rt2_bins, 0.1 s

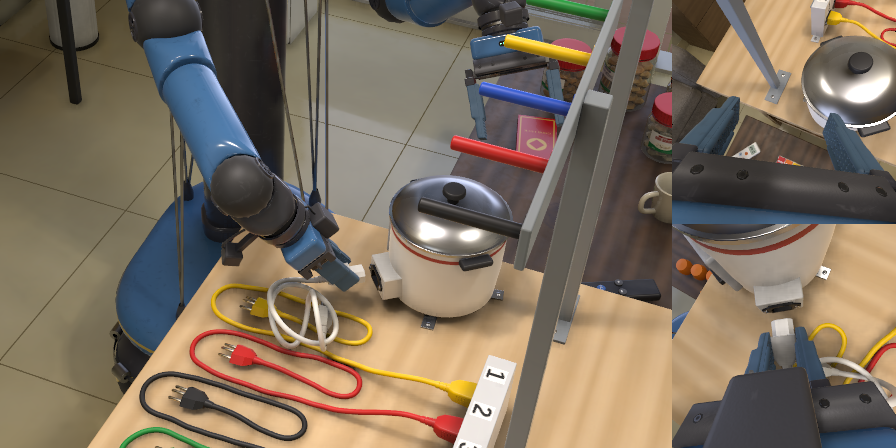R 624 24 64, -7 61 -79, 100 9 -2, 27. L 540 282 218, 72 3 -70, -27 -91 -31, 94. Camera 1685 -262 1094, -73 19 -65, 21 98 4

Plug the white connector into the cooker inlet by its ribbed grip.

0 128 130 125 127 128 128 255 128 128 128 128 128 128 0
